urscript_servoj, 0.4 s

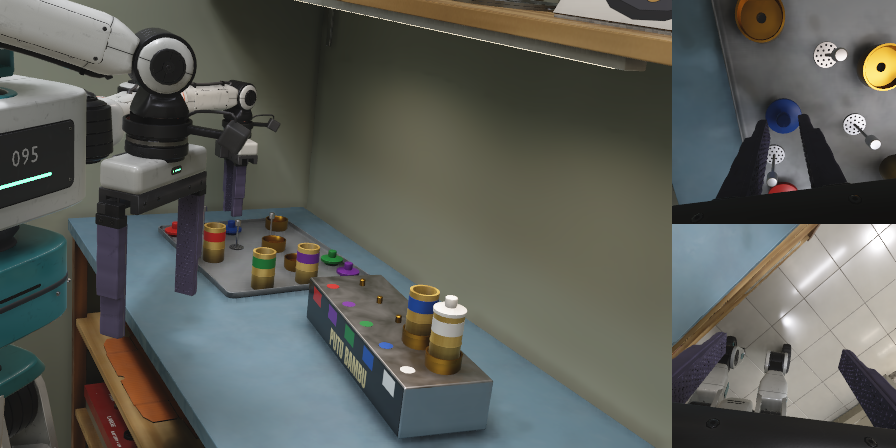R joints 149 19 -135 98 -36 74 -133, 424 -121 261, 0 0 -100, 0 -100 0, 128. L joints 95 111 -94 36 89 -89 -23, 11 832 64, 0 0 -100, 80 -60 0, 33. Torso joints 374. Base. Camera 911 -870 637, -34 89 -29, 92 38 9
servoj([2.5992, 0.3284, -2.3580, 1.7028, -0.6219, 1.2907, -2.3188]) # right
rq_move(0) # right
servoj([1.6543, 1.9446, -1.6384, 0.6202, 1.5491, -1.5537, -0.4014]) # left
rq_move(188) # left
set_torso([0.374])
set_base([0.000, 0.000, 0.0000])

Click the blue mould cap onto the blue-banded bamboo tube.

servoj([2.5987, 0.3271, -2.3577, 1.7017, -0.6216, 1.2911, -2.3186]) # right
servoj([1.6922, 1.9349, -1.7024, 0.6042, 1.5585, -1.5289, -0.4062]) # left
set_base([0.000, 0.000, 0.0001])
